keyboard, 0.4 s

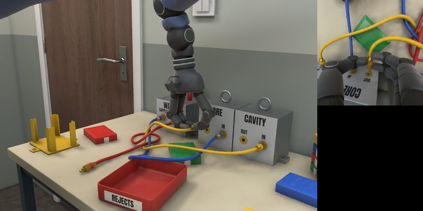R 98 300 834, 14 98 -12, -70 19 69, 7, tips 0 -16 157, 15 11 160, -15 15 160. Camera 362, 0 26 97, 100 0 0

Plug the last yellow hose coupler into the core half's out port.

> d7 f13 w1 k1 e1 l2 x7
